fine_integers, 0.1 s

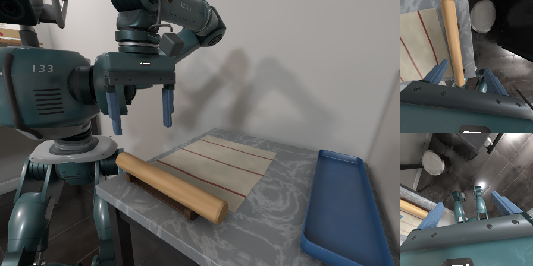R 413 -54 288, 0 0 -100, 0 -100 0, 110. L 333 312 187, 0 0 -100, 39 -92 0, 84. Base. Camera 691 342 294, -92 20 -33, 20 98 3
41281,-5417,28804,31412,-14,-13,11000,33320,31200,18709,30782,6264,36,8393,0,0,0

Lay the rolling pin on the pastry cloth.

41285,-5414,28799,31407,-15,-10,11000,32190,32192,15809,30188,8516,-78,7793,0,0,0
